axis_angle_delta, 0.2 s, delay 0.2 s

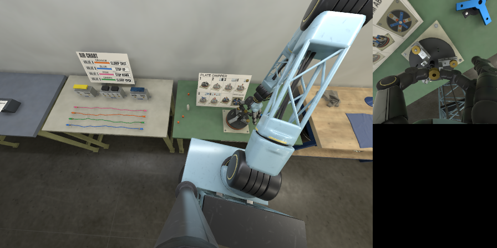R 563 -124 172, 2 1 -100, -53 -85 -2, 20, tips 0 -24 157, 30 95 176, 0 19 160, -30 108 170. Camera -4 216 1071, 37 9 -92, 23 -97 0

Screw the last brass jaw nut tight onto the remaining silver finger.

position: -5.5 6.9 -1.4; rotation: 0.18 0.00 0.98 2.0; gripper: 0.5; thumb: 0.0 0.5 -0.2; index: 0.0 0.0 0.0; middle: 0.0 -0.9 -0.4; ring: 0.0 0.1 0.0
